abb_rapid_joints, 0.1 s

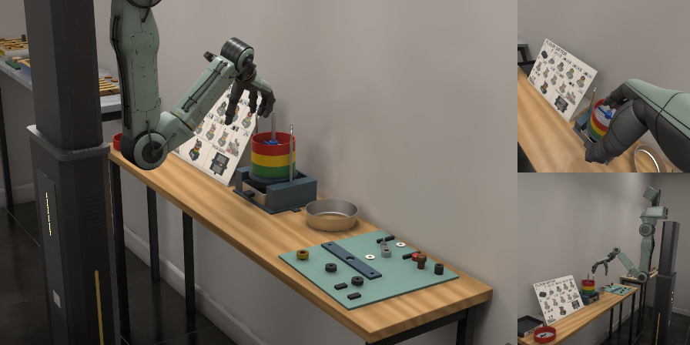R joints -1 -6 139 27 -97 -1, 445 132 288, -7 31 -95, 94 33 4, 101, tips 19 -3 149, 27 115 152, 5 120 150, -16 120 145. Torso joints 766. Base. Camera -748 -1855 966, 50 79 -35, 85 -53 0
MoveAbsJ [-0.5,-6.1,138.7,26.6,-96.9,-1.0], vmax, fine, tool0;
g_MoveTo 101.2;
Set_thumb [19.4,-2.7,148.7];
Set_index [26.8,115.3,151.9];
Set_middle [4.9,119.9,149.7];
Set_ring [-16.1,120.3,145.3];
Set_torso [765.9];
Set_base [0.0,0.0,0.0];

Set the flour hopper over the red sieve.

MoveAbsJ [6.7,-9.7,136.5,30.4,-92.1,-12.1], vmax, fine, tool0;
g_MoveTo 85.3;
Set_thumb [19.4,8.4,148.7];
Set_index [26.8,111.9,149.5];
Set_middle [4.9,108.9,149.6];
Set_ring [-16.1,109.3,145.3];
